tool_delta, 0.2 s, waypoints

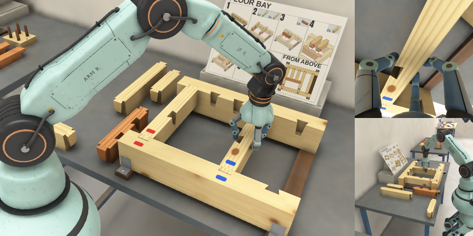R 242 714 790, -1 100 0, 87 1 -49, 47, tips 0 -45 147, 20 15 144, -18 16 144. Base. Camera 823, 2 62 78, 100 -3 0

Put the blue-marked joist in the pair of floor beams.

R500500501500500500531t500489499i520508502m478509502 B500500500
